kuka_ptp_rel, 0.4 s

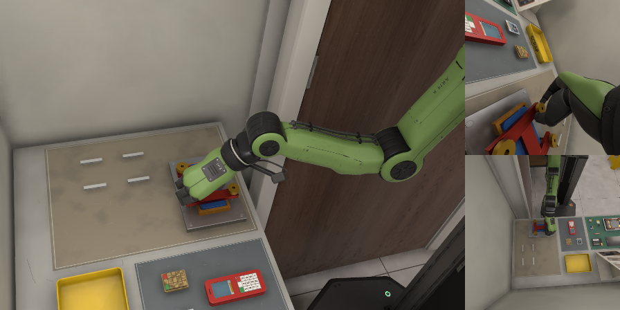R joints 17 -5 91 -64 -44, 602 -134 879, 26 -34 -90, 82 58 2, 11, tips 15 28 124, 15 65 126, 6 44 74, -10 40 65. Torso joints 773. Base. Camera 670 477 1706, -15 -65 -74, -99 10 11

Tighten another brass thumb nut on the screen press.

PTP_REL {A1 3.41, A2 1.60, A3 -2.57, A4 -5.56, A5 22.00}
GRIP(0.0)
SET_thumb({thumb_x 1.9, thumb_y 19.9, thumb_z -8.5})
SET_index({index_x 3.5, index_y -18.4, index_z -10.3})
SET_middle({middle_x 0.1, middle_y 0.1, middle_z -2.8})
SET_ring({ring_x 0.0, ring_y 0.1, ring_z -5.4})
